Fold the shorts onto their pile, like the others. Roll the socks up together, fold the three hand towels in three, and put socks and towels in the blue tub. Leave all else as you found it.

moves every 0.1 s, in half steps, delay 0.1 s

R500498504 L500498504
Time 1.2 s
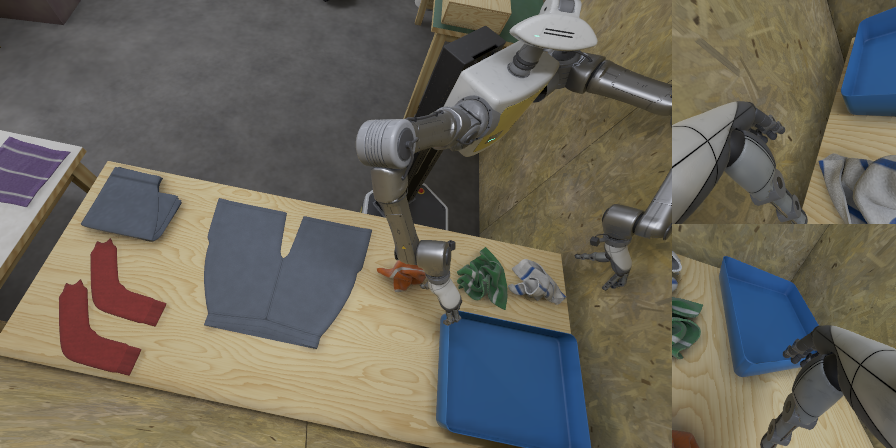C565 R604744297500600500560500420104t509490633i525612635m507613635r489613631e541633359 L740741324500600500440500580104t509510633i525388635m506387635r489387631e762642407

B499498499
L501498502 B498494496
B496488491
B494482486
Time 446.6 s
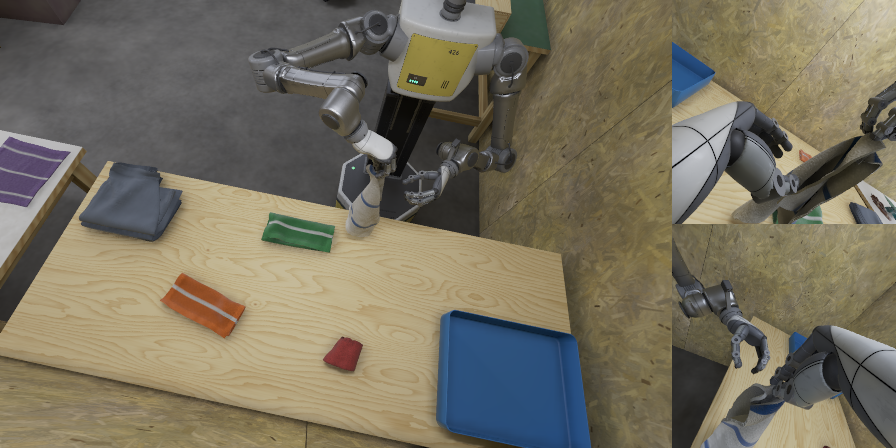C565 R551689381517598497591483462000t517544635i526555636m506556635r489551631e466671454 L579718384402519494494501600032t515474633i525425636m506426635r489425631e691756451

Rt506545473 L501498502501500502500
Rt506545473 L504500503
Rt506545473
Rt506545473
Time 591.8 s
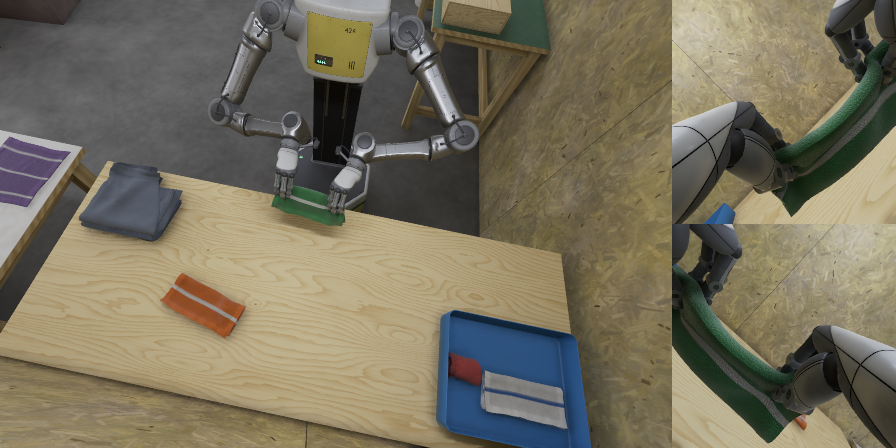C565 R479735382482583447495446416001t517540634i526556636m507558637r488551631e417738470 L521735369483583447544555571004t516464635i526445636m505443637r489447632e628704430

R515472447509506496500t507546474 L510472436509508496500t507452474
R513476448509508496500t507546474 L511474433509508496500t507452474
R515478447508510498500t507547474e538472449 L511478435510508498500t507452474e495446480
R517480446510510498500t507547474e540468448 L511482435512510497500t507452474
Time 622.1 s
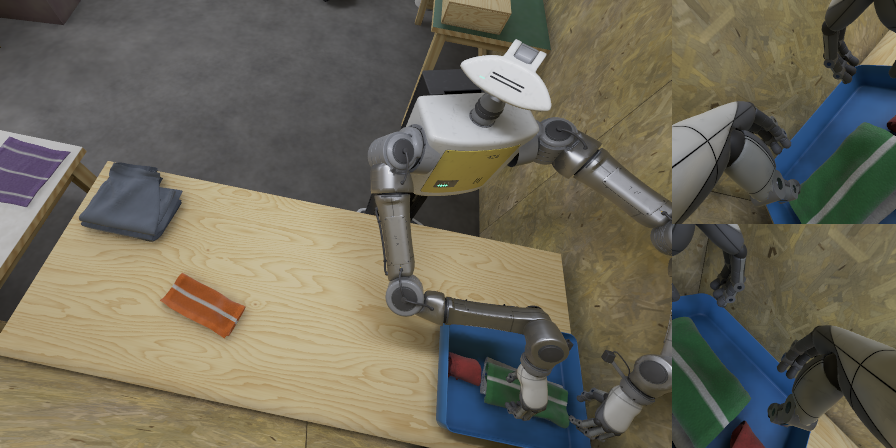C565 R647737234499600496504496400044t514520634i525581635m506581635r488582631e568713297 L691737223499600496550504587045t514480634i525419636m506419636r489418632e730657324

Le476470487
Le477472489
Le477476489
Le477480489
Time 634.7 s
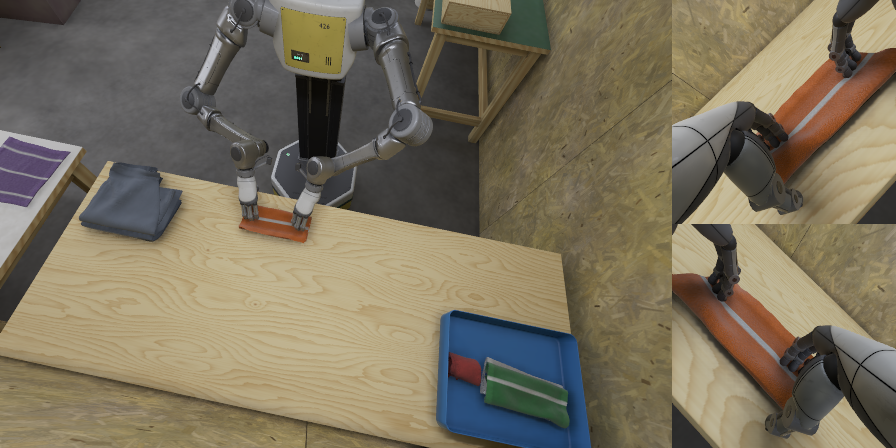C565 R445781395499600498506498400070t512508634i525594635m507594635r488594631e386740487 L492781385499600498542502591071t512492634i525405636m507405636r488406632e574677414

R506502541494500501500 L505502544496500500500m500502499e501514502
R507502543494500501500i500498500m499499500 L505502544494500501500i500502500e508516503
R507504543494500501500 L507504543494500501500e506522504
R506504541490500502500 L507506543490500502500i500502500e509526505
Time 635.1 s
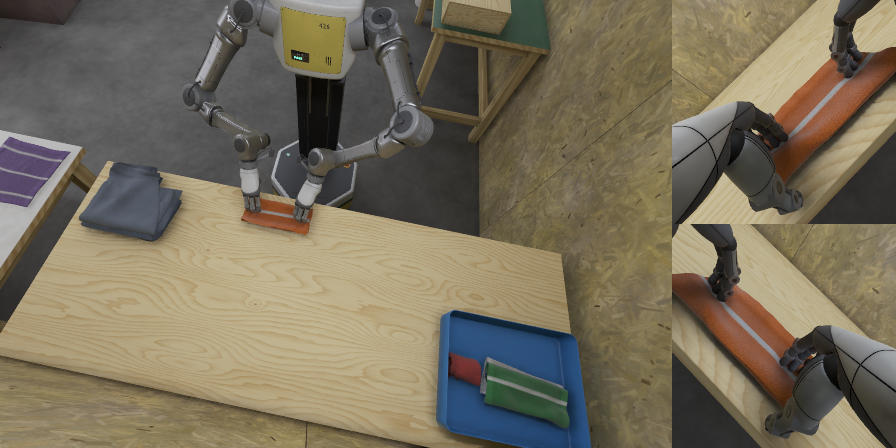C565 R446782403499600495506495400070t512508634i525594636m507594636r488594631e384743495 L493782394499600494541506591070t512492634i525406635m507406635r488406632e575679414

R505506539486500504500m500499500 L507506543486502502500e505534506
R506508537480500505500 L505508539479502503500e502544508
R506510532476500505500 L505512533478500504500e497546508
R506512528474500506500 L505512529476500505500m500501501
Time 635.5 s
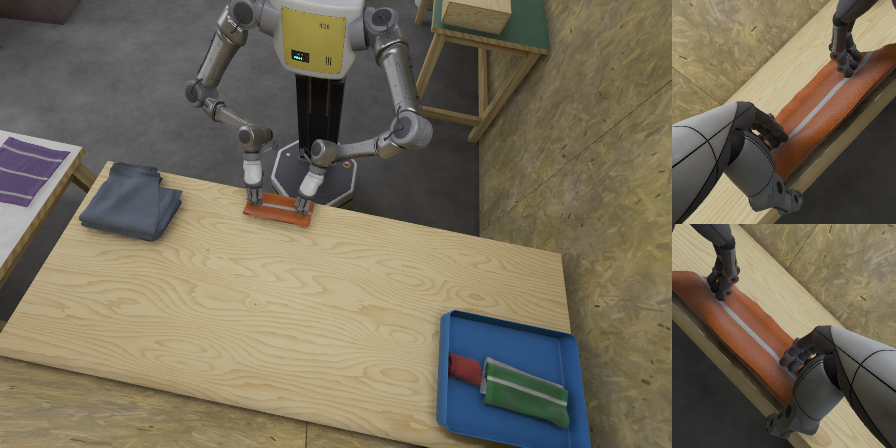C565 R447783411496598482506482402069t512508634i525593636m506594636r488594631e385748508 L494783402497598481541518589069t512492634i525406635m507406635r488406632e576689416

R504512522473500504500m500499499 L503512525474500506500
R503512521473500504500i500500499 L503512525474500506500
R503512521474500506500 L504512522473500504500e500562520
R503512521474498506500 L503514521473500504500e506570526
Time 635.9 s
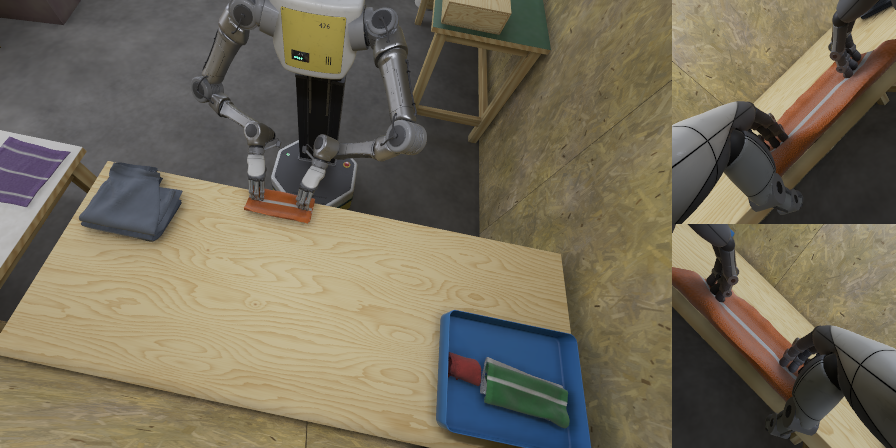C565 R448785415494594465507466406069t512508634i525593636m506593635r488594631e387752518 L495785406493594466540534585070t512492634i525406635m507406636r488406632e575697418

R504512518474498506500m501500500 L504514518473500504500
R503512516471500505500e520514548 L504512518474500506500i500503500
R502512514471500505500 L501512517474500506500e499558527
R502512514473500504500 L502512514474500506500e508566536
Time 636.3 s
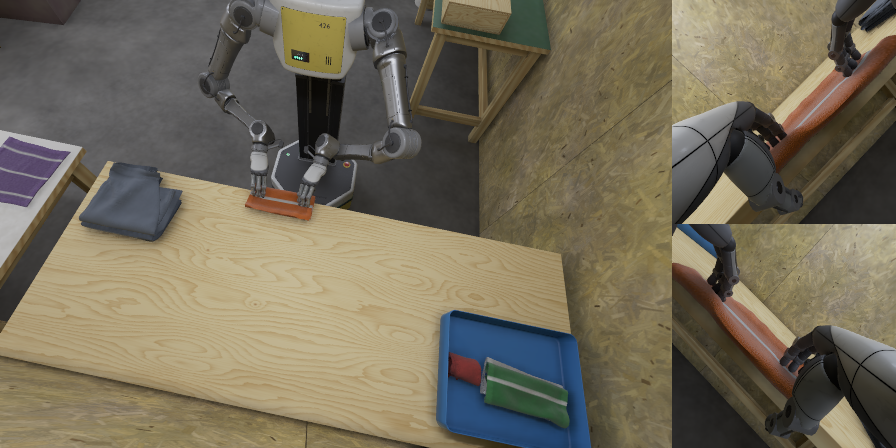C565 R448787418490585448509449415069t512508634i525594635m507593635r488594631e391755529 L495787409490585448538551577070t512492634i525405635m507406636r488406632e575710423

R504512514474500506500i500500501 L504512514473500504500m499501499e512564541
R503512512474500506500 L504512514473500504500i500504500e511562541
R502512510476498505500i500499501 L503512512474500506500e508556540
R502510508479498503500 L502512508479500503500i501504501e506544532
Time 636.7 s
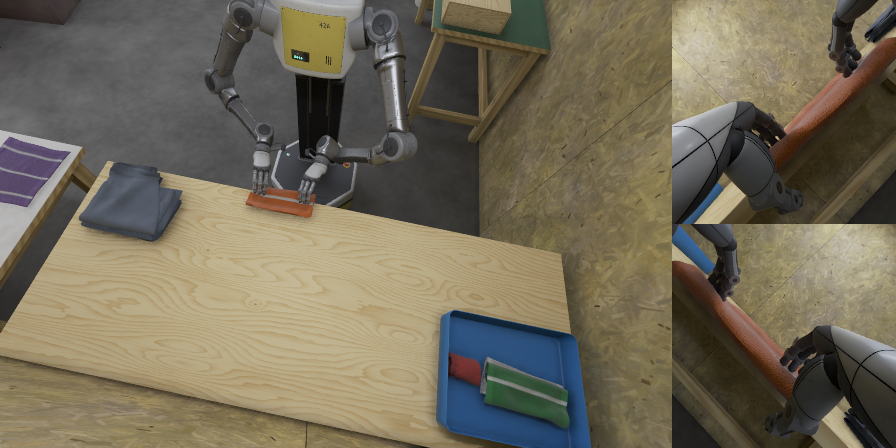C565 R448789420487573433511434426070t512508634i525595635m507593635r488594631e394757537 L495789411488573433536566565070t512492634i525405635m506406635r488406632e577723431

R501508506486500502500 L501508506486500502500m501502500e504530522
R499504503492500502500i500498500 L500504504492500502500i501505501e501516513
Rm499500501
Li500506500
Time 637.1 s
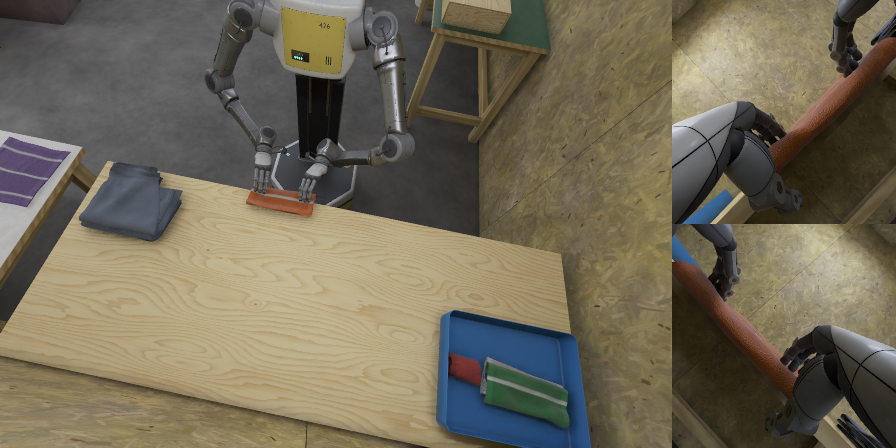C565 R448790421486564424513425435070t512508634i525595636m507593635r488594631e394756537 L495790412486564424534575557070t512492634i525405636m506407635r488406632e578730436

R501498502 L501502502m500501500
Ri500497500
R501500502497500499500 L501504502498500501500
R502504499491502500500 L501506502493500503500i500506500e501516513
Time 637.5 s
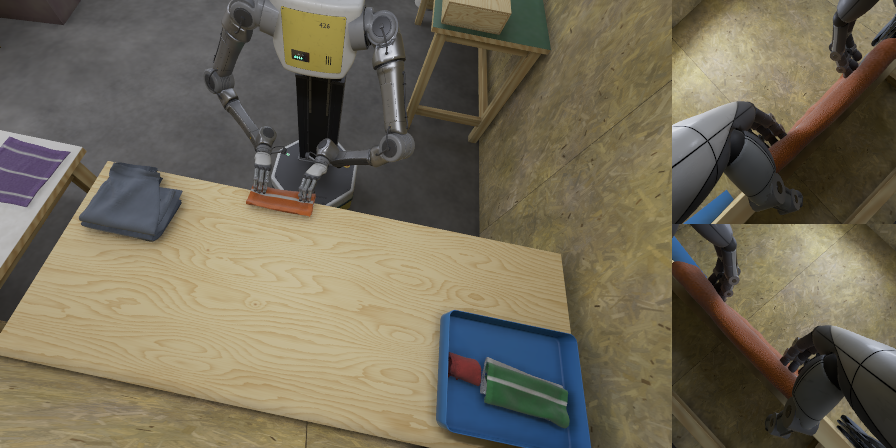C565 R448790421486564425513426434069t512508634i525594636m506594636r488594631e394756537 L495790412486564424534575557070t512492634i525406636m506407635r488406632e578730436

R502506499485504501500 L501508502486500504500e503530525
R502508499479504499500 L498510501481498507500e501540535
R504510498475504499500m500500499 L498514501477498508500e496546544
R503510496473502499500i500498499 L497514499474498510500e493546545
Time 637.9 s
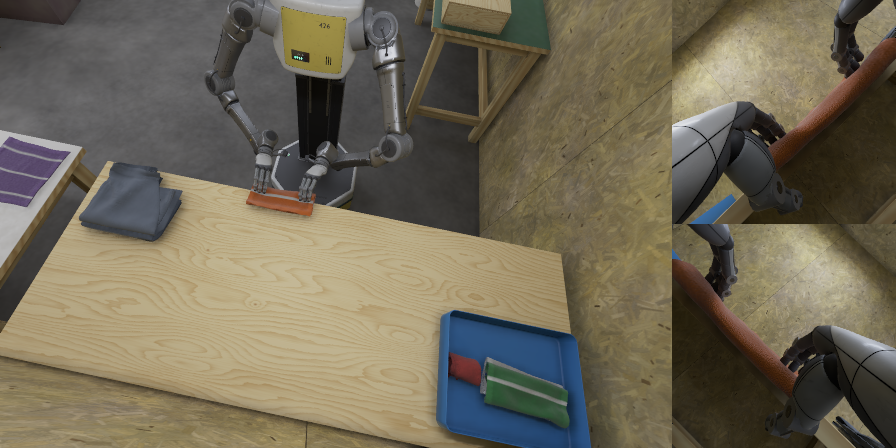C565 R449791420485556419511419442069t512508634i525593636m506594636r488594631e395757534 L495791412485556419531581550070t512492634i525406636m506406635r488406632e578735441

R503510496474502501500 L499512498474498510500e490544544
R502510495474502501500 L498512496475498507500i499507499e484538536
R502508495477502502500 L498512496477498507500e480528527
R501506497481502502500 L498508496483500506500e482522524
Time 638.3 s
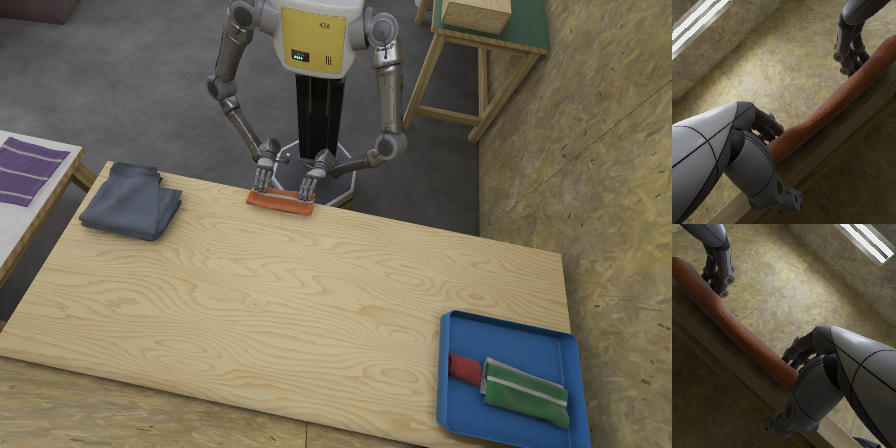C565 R449792419483536408510408462069t512508634i525593635m506594635r488594631e399759527 L494792410483536408523592532070t512492634i525405635m506406635r488406632e575746451

R501502497489500501500i500499501 L499504498488500503500i500508500e491514518
R502500499496500500500
Li500508501
Li500509501
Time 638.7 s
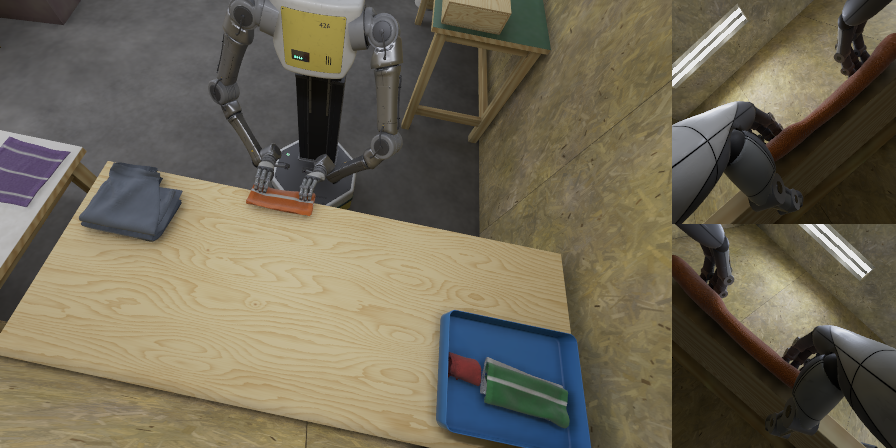C565 R449793418483529406510406469069t512508634i525593635m506594635r488594631e400760525 L494793410482529406521594525070t512492634i525405635m506406635r488406632e574747453

Lm500501501
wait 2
R500500500
Lm501502499
Li500509500
R500500500
hold
Rt500502500i500498500m500498500r500498500 Lt500498500i500505500m500503500r500501500
R500496500t501505500i500495500m500495500r500495500 L501500497502500499500t501495500i500501500m499505500r500505500
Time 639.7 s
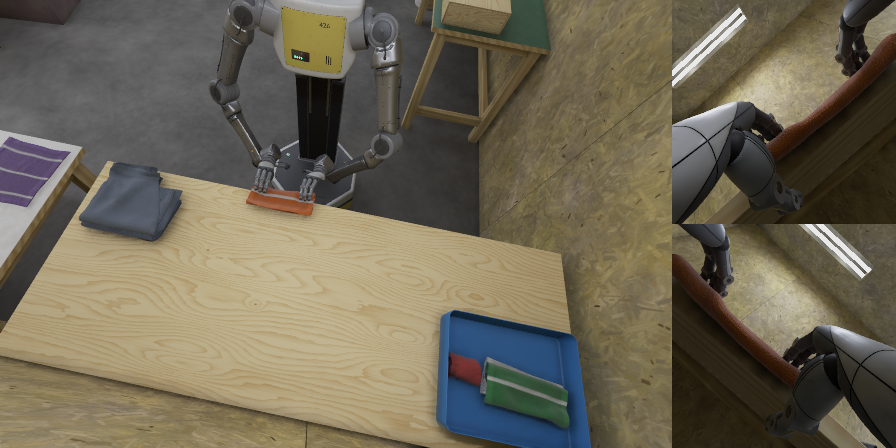C565 R449793418483530406510406468069t512508634i525594636m506594635r488594631e400760525 L494793410482529406521595525070t512492634i525406635m507406635r488406632e574747453

R499494498t501505500 L500500496t501495500
R499494498t501505500i500495500m500495500r500495500 L500496496t501495500i500501500m500505500r500505500
R501494497t501504500i500495500m500495500r500495500 L498494496t501496500m500505500r500505500
R502492499t501504500i500495500m500495500r500495500 L498494496t501496500m500505500r500505500
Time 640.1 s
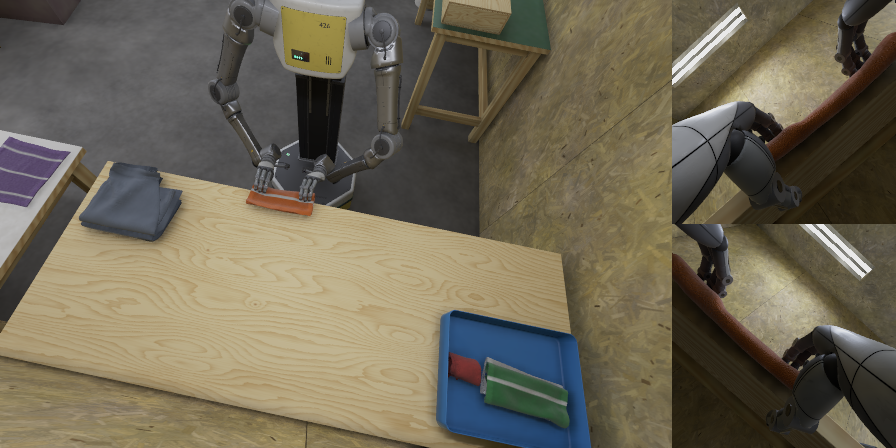C565 R449792418483530406510406468061t512513634i525590635m506590635r489589632e400760525 L494792410482529406521594526064t512487634i525404635m506409636r489410632e574747453

R502492499t501504500i500495500m500495500r500495500 L499494498t501496500m500505499r500505500
R502494499t501504500i500495500m500495500r500495500 L501492497t501496500m500505499r500505500
R502492499i500495500m500495500r500495500 L501492497m500505500r500505500
R502492499t501503500i500495500m500495500r500495500 L499492498t500497500m500505500r500506500
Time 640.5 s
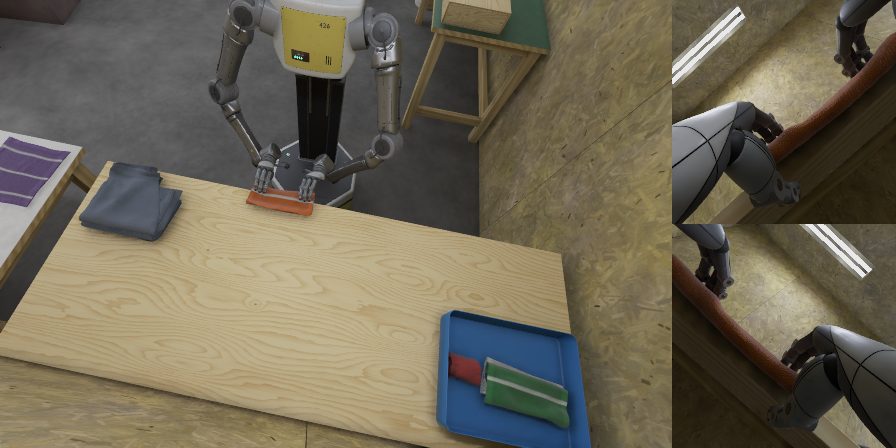C565 R449791417483530406510406468051t513518634i525586635m506584635r489583632e400759525 L494791409482530406521594526057t513482634i525405635m506413635r489416632e574746452

R502492499t500503500i500495500m500495500r500494500 L500492500t500497500m500505500r500506500
R502492499502500499500t501503500i500495500m500495500r500494500 L500490500503498501500m500505500r500506500
R500490500504500500500t500503500i500495500m500495500r500494500 L500490500504498500500t500497500m500505500r500506500
R501490502506500499500t501503500i500495500m500495500r500494500 L500490500506500499500t500497500m500505500r500506500
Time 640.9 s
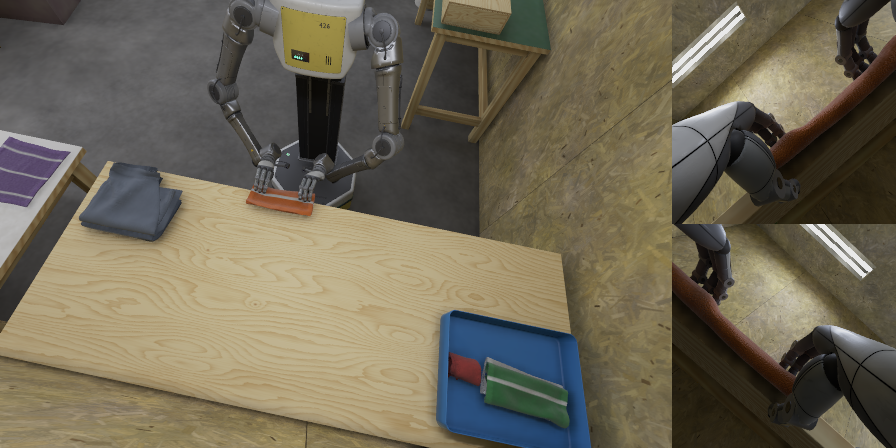C565 R449789416483530406510406468042t514521634i525580636m506579635r489576632e399759525 L493790409483531406521594527051t514479634i525406635m506418635r489423632e575746451

R503490501506500499500t501503501i500494500m500495500r500494500 L499490503506502499500m500505500r500506500
R503490501506500499500t501503501i500494500m500495500r500494500 L499490503506500499500t500497500m500505500r500506500
R501490502508500498500t501504500i500494500m500495500r500494500 L501490502508500498500m500505500r500506499
R501488502508500498500t501506500i500494500m500495500r500494499 L500490500510500498500t500497500m500505500r500506499
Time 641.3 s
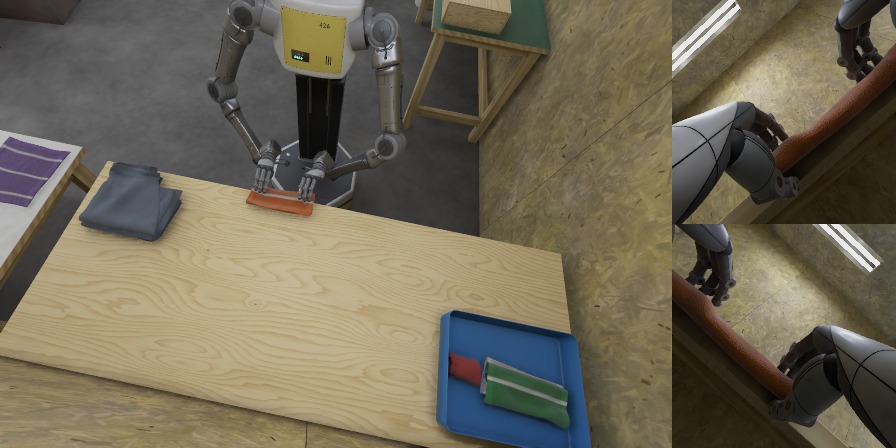C565 R450788416483535408509408463033t514525634i525574636m506573635r489569632e398759527 L493788409483535408521593531045t514476634i525406635m506424635r489431632e577744450

R501490502510500498500t501506500i500493500m500495500r500494499 L498490501510500498500t500497500m500505500r500506500
R501490502512500497500t501505500i500493500m500494500r500494500 L499488503510500498500m500506500r500505500
R501488502514500498500t501505500i500493500m500494500r500495500 L501488502514500498500t500497500m500506499r500505500
R503486501516500497500t501506500i500492499m500494499r500495500 L500486500518500496500t500497500m500506499r500506500e515482484
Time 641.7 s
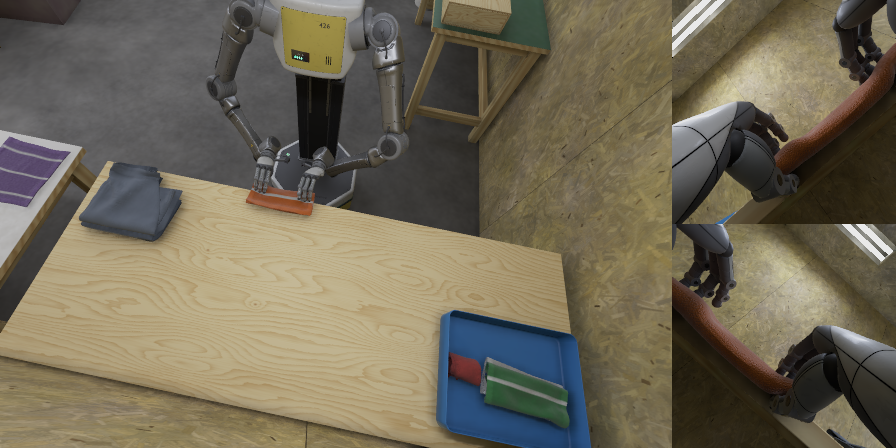C565 R450786417484542411508411456021t515530635i525568636m506568636r489563631e397758530 L493786409484542411523589538039t515473634i525406635m506429636r489437632e579743449

R503486501521500497500t501506500i500491499m500493499r500494500 L498486501521500497500t501497500m500506499r500505500e514480482
R502486499529500495500t501507499i500491499m500493499r500494500 L500486500527500496500t501497500m500505500r500506500
R502486499531500494500t501504499i499492499r500494499 L499486498531500494500t501497500m500504500r500506500
R503490501520500495500i499498499m500493499r500494499 L500490500521500497500t501497500m500505500
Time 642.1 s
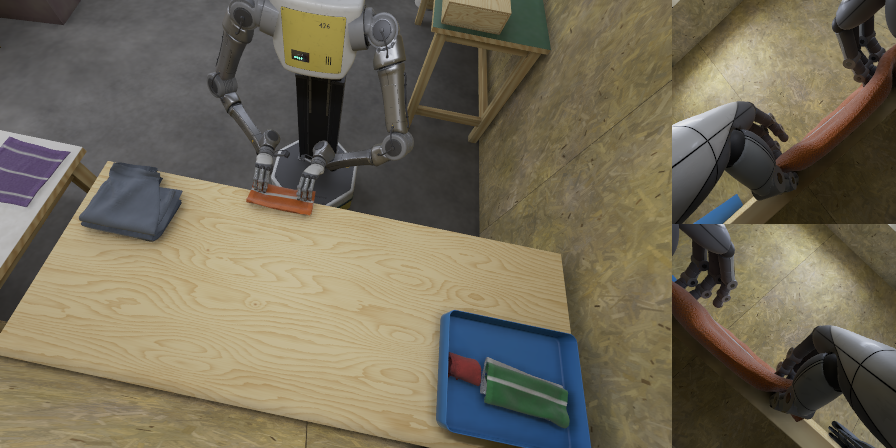C565 R450784416485557419505419442013t515532635i526562637m506562636r489557632e397759534 L493784409485557419526581552033t515470634i525406635m506435635r489444632e583739446

Rm500493499 L501494502508500498500t501496500m500505500
Rm500493499 Lm500505500
Rm500493499 Lt501496500m500506499
Rt501512497i499493498m500496498 Lt501496500m500507499
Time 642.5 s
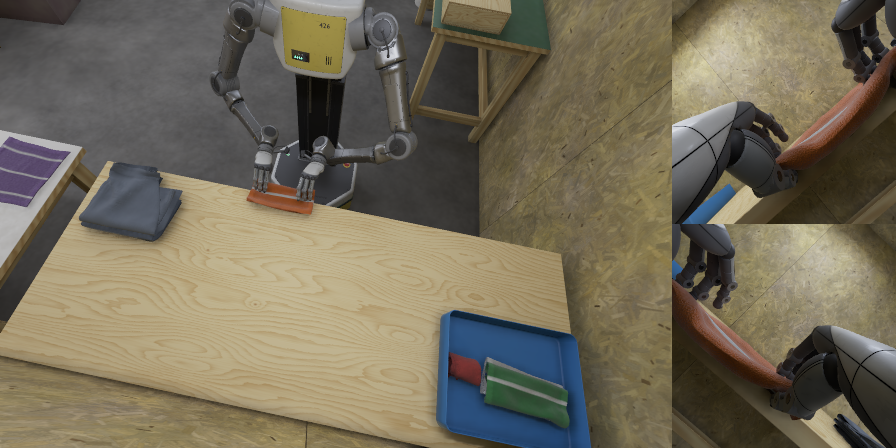C565 R450783417486564425504424435010t516533635i525561636m506557637r488552632e399759536 L493783409486565425527575560028t516467634i525406635m506439636r489448632e585737445

R501498502t503529490i497483494m499491495 Lt501495500m500507499
Rt506544479i495475488m499487491 Lt501495500m500508499
Rt506546476i495474487m499484491 Lt501494500m500503498
Rt506545476 Lt501493499
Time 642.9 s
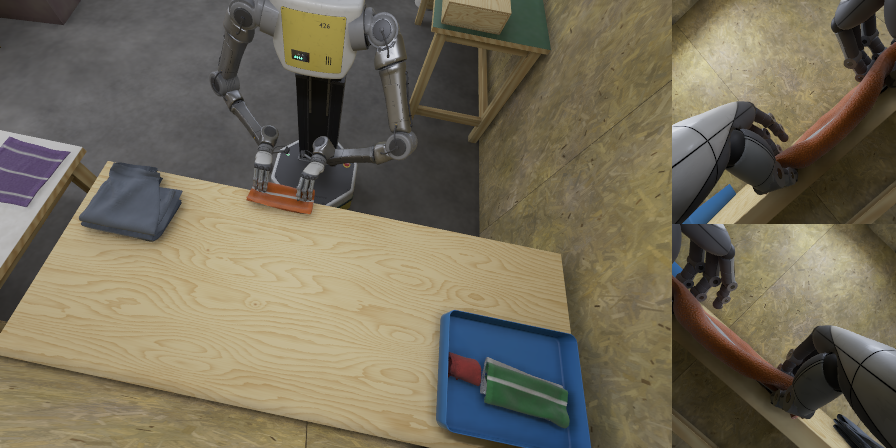C565 R450783417486564424504424435005t516536634i525558636m506557636r488552632e399759536 L493783409486565425527575560026t516466635i525406635m507442638r489448632e585737445

Rt506544476i494475487 Lt501488496i500506500m499509496r500488500
Rt506545476i494474487m499482491 Lt503472489i499516500m499515494r500485499
Rt506545476 Lt505460479i499525497m498520491
Rt506545476 Lt506458476i499523496m497522489r500495500
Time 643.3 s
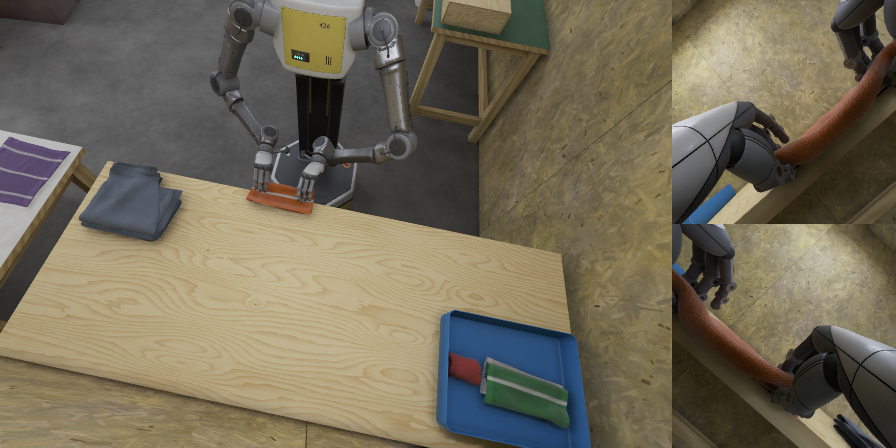C565 R450783417486564424504424435004t516538634i525558636m506558637r488553632e399759536 L493783409486565425527575560017t517460634i525412635m507441638r489439632e585737445

Rt506545475i494473486m499481490 Lt506459477i499516496r500502500
Rt506545475 Lt505461477
Rt506545475 Lt505461477i499510497m496525487r500504500
Rt506545475i494472486 Lt505460477r500503500
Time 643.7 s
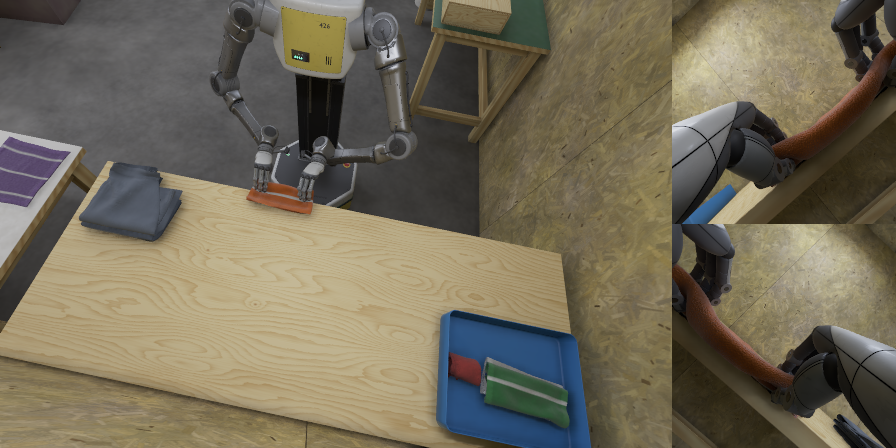C565 R450783417486564424504424435004t516538634i525558636m508558637r488553632e399759536 L493783409486564425527575560004t518454633i524429633m509438640r489436631e585737445

Rt506545475 Lt505460477
Rt506546475 Lt505461477i499511497
Rt507546475 Lt505461476r500501500
Rt507546475 Lt505461476
Rt507546475 Lt505461476i499513496
Rt507546475 Lt505461476
Rt507546475 Lt505461476r500501500
Rt507546475 Lt505461476
R501494502503500501500t507546475 L500492500t505461476
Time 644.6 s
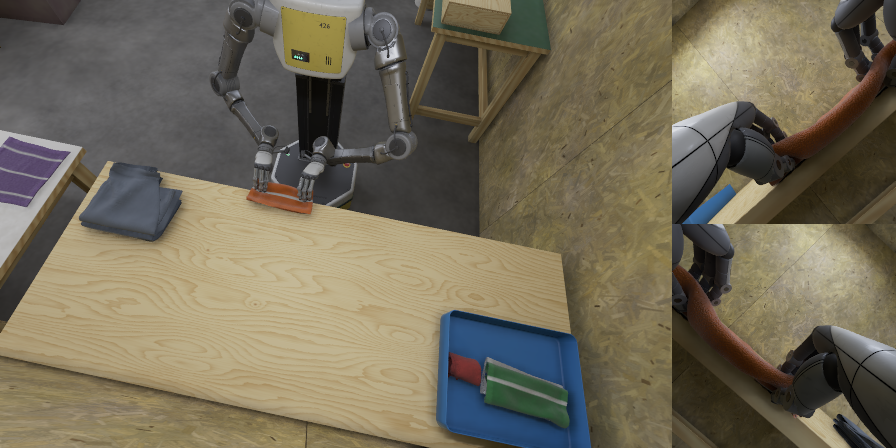C565 R450783417486564424504424435004t516538634i525557636m509558637r488553632e399759536 L493783409486565425527575560003t518451633i525427634m507437640r489439631e585737445

R501480502506500499500t507546475 L500478500504500500500t505461476
R501462502511500499500t507546475 L500460500509502500500t505461476e512478483
R501442497511500499500t507546475 L501440497510504498500t505461476e517464474
R503428492511502499500t507546475 L502428490510504498500t505461476e521454470
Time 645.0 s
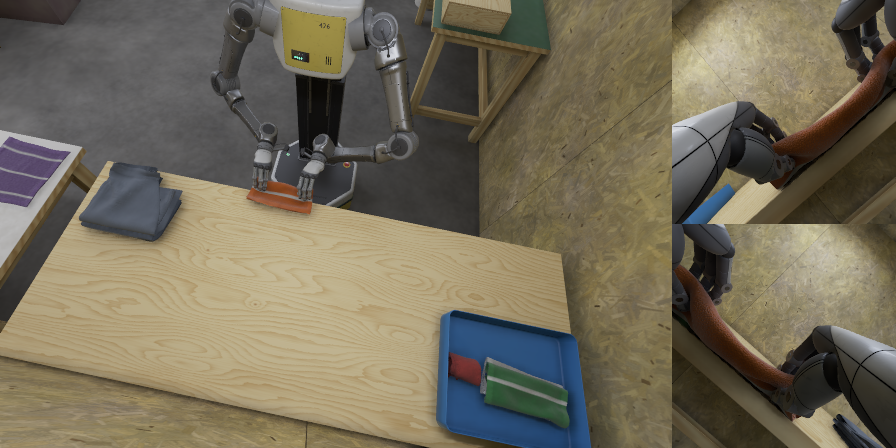C565 R450779417486567427503427432004t516538634i525557636m509558637r488553632e400760537 L493779409486567427528573562002t518451633i525427634m507437640r489440631e587735443

R503426483512502501500t507546475 L503426479509506496500t505461476e524446467
R506430475512502501500t507546475 L503430470509508496500t505461476e526442466
R506434471510502502500t507546475m496481490 L503434463509508496500t505461475e526438466
R508436470510504502500t507547475 L505436458509508496500t505461475e525434468
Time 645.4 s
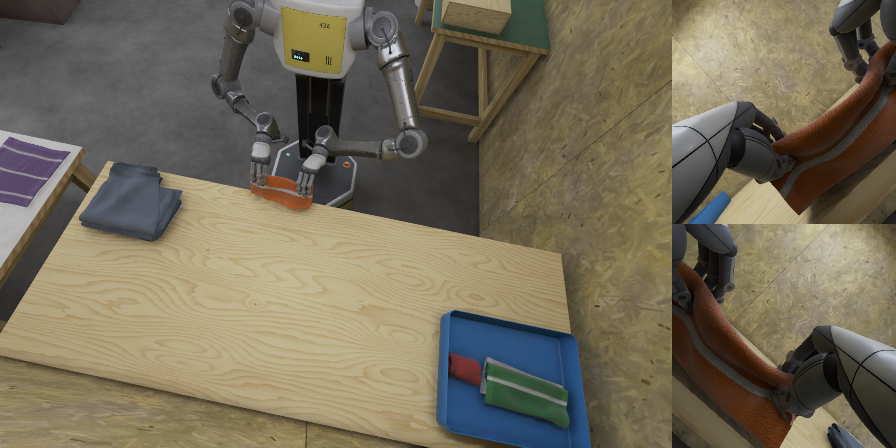C565 R450765413486573433502433426004t516537634i525557636m509558637r488553632e401760531 L493765405485573433533568566002t518451633i525427634m507437640r489440631e592724436

R509438467512506501500t507547475 L506438455511510495500t505461475e528428471
R512440464514506498500t507547475 L508440452513510494500t505461475e530424475
R516444459516508497500t507547475m496480490 L513446448514510493500t505461475e534416478
R520450458518510496500t507547474i493473486 L516450444517512494500t505461475e534412482
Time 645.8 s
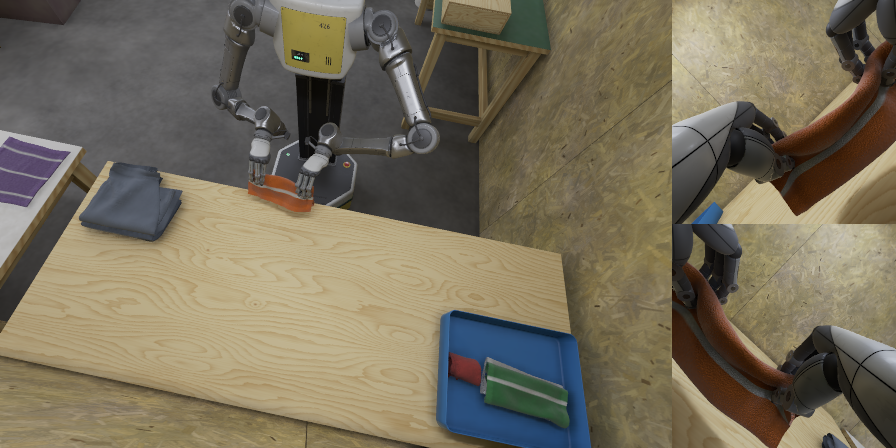C565 R452752406484579440500440420004t516537634i525557636m509558637r488553632e404761515 L494752395484579440540560569002t518451633i524427634m507437640r489440631e598709430

R523454456517510494500t507547474 L518454440517512494500t505461475e533412486
R525458455517508494500t507548474i493473486 L520456440515510495500t505461475e529418491
R525460455515508495500t507548474 L520458440515510495500t505461475
R527462454516508497500t507548474e547470407 L522462439517510494500t505461475
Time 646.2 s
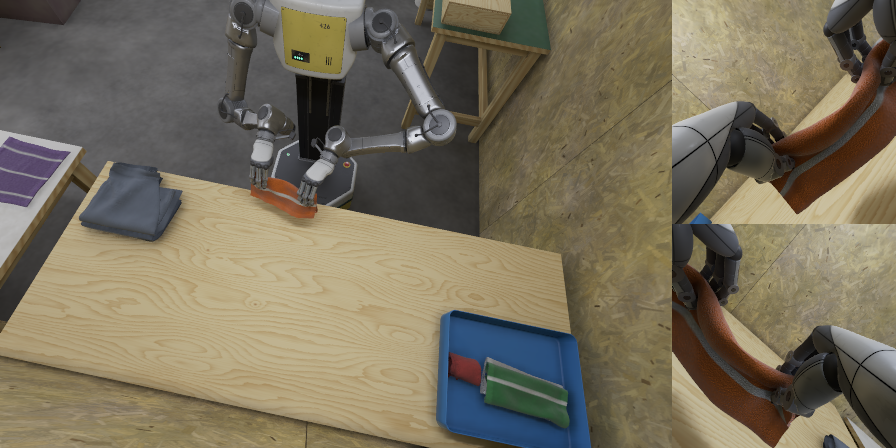C565 R457743396484586452492450413004t516536635i526556636m508557637r488553632e415759495 L498743382483586452549550572002t518451633i524428633m507437640r489440631e604691427

R529466453518510496500t507549474e531456401 L523466436516512492500t505461475
R531472452519510493500t507549473e522446401 L525470435518512491500t505461475
R533476449520512491500t507549473i493473486e519440405 L527476434520512491500t505461475
R534478451521512488500t507549473e517434408 L528480434520512491500t505461475
